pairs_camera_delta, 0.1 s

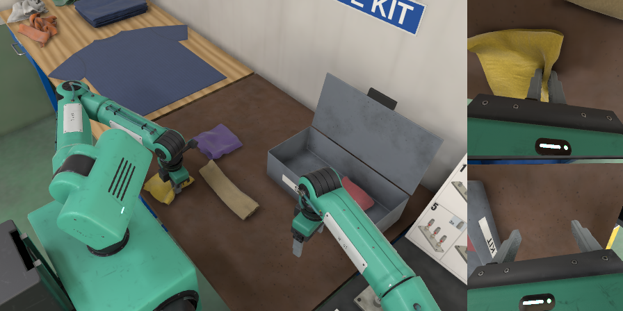R 189 213 994, 1 70 71, -67 53 -51, 85. L -189 106 1293, -1 65 76, 62 60 -51, 11. Base. Camera 1012, -2 -70 -71

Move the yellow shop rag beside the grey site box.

R: position x=+0 y=+0 z=+0 | L: position x=-3 y=-14 z=-7 rotation rx=-0.7 ry=+0.2 rz=-0.2 grip=-5 | base forward=+0 left=+0 turn_left=+0.0
